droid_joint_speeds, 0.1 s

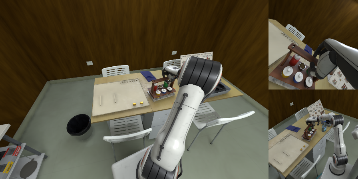R joints 54 28 97 63 49 -119, 600 -443 199, 32 -1 -95, 95 -4 32, 12, tips 25 43 154, 25 88 156, 9 64 89, -14 61 79, -31 59 72. Torso joints 473. Base. Head -24 43. Camera 16 121 794, 66 -29 -69, -40 -91 0

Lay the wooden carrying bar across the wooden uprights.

[-0.01, 0.03, 0.00, 0.04, -0.02, -0.03, 1.00, 0.000, 0.000, 0.000, 0.000, 0.000, 0.000, 0.000, 0.000, 0.000, 0.000, 0.000, 0.000, 0.000, 0.000, 0.000, 0.000, 0.000, 0.000, 0.00, 0.00, 0.00]
